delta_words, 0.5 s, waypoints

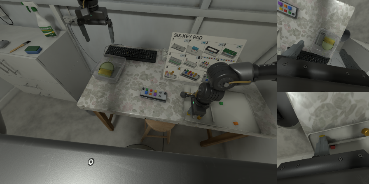R 298 572 246, 0 100 -1, 20 0 98, 0. L -181 277 487, 0 100 0, -100 0 10, 110. Base. Camera 602, 0 83 56, 100 0 0

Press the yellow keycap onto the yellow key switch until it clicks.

R up 27 tipaway 0 L right 0 B500500500
